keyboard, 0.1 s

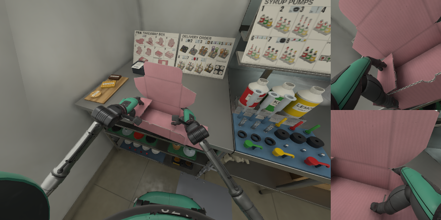R 66 487 391, -44 79 43, 42 -24 88, 75, tips 27 6 125, 21 98 125, 4 94 125, -12 91 122, -28 92 108. L -148 433 389, 6 94 33, -26 33 -91, 89, tips 15 4 125, 24 -101 126, 6 -98 125, -10 -43 56, -22 -41 51. Base. Head 7 42. Camera 508, 0 73 68, 100 1 0

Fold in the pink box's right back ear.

R> z6 L> f2 s1 x15
